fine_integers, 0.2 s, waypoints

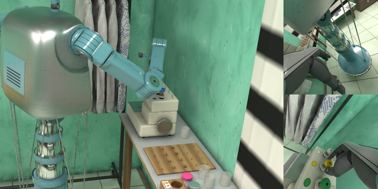R 523 -134 1010, 0 1 -100, 69 73 0, 14, tips 9 27 124, 18 67 126, 6 45 63. L 127 261 829, -1 9 -100, 8 99 9, 96, tips 15 12 123, 21 -106 124, 4 -106 125. Base. Camera -889 -1500 1752, 64 65 -40, 73 -68 6
52273,-13403,101029,-11600,-29146,-99,1440,897,2668,12398,1797,6707,12580,628,4508,6322,12737,26150,82852,-1255,-31273,-1407,9600,1520,1198,12310,2118,-10567,12424,411,-10621,12529,0,0,0

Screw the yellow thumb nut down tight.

52273,-13404,101023,-11613,-29143,-97,2006,1418,2295,12399,1659,7198,12534,628,4295,7101,12750,26163,82824,-1256,-31273,-1408,9600,1520,1198,12310,2118,-10567,12424,410,-10621,12529,0,11,5
